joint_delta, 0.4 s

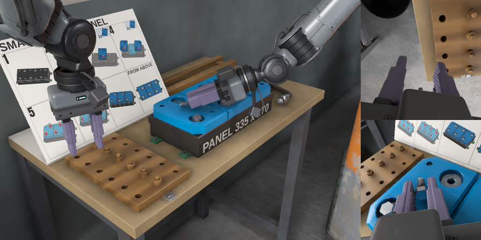R joints -29 10 -28 73 -15 24 -17, 206 -2 89, 65 67 -35, 71 -70 0, 20. L joints -20 48 -25 105 -48 -50 66, 205 315 112, 0 0 -100, -34 -94 0, 40. Torso joints 727. Base. Camera -362 656 511, 60 -64 -48, -74 -68 -1

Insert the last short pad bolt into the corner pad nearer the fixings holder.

R508513484672462146538480 L500500501500499500501500 B500500500
